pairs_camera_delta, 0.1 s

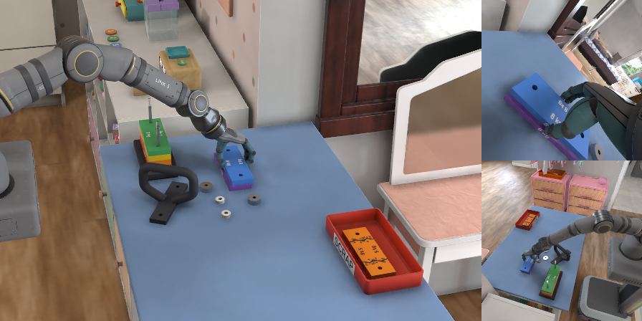R -18 6 2018, -1 85 52, 96 -13 23, 49, tips 13 11 105, 20 73 106, 5 73 105. Base. Camera 1081, 2 -85 -52

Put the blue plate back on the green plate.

position x=+0 y=-4 z=-2 rotation rx=+0.0 ry=+0.0 rz=+0.0 grip=-15 thumb thumb_x=+5 thumb_y=+48 thumb_z=-21 index index_x=-2 index_y=-26 index_z=-5 middle middle_x=-1 middle_y=-27 middle_z=-8 | base forward=+0 left=+0 turn_left=+0.0
